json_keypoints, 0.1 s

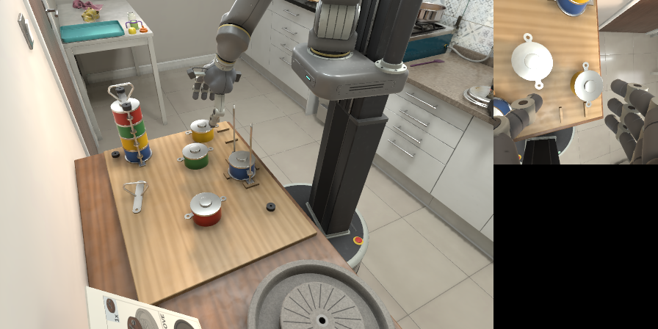R 467 4 181, 27 -28 -92, 7 -95 30, 98, tips 0 -62 176, 30 59 178, 0 59 178, -30 59 178. Base. Camera 569 918 701, -19 -74 -64, -97 24 1
{"arm": {"points": [435.1, 36.6, 292.2, 463.0, 59.6, 163.4, 471.6, -52.5, 199.4], "thumb": [0.0, -62.2, 175.7], "index": [30.3, 59.3, 178.3], "middle": [0.0, 59.2, 178.0], "ring": [-30.3, 59.3, 178.2]}, "base": [0.0, 0.0, 0.000]}

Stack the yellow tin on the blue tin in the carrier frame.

{"arm": {"points": [433.2, 21.7, 275.0, 458.1, 37.9, 144.6, 482.1, -68.6, 189.3], "thumb": [0.0, -62.1, 176.1], "index": [30.3, 60.0, 178.2], "middle": [0.0, 59.5, 178.0], "ring": [-30.3, 59.6, 178.2]}}
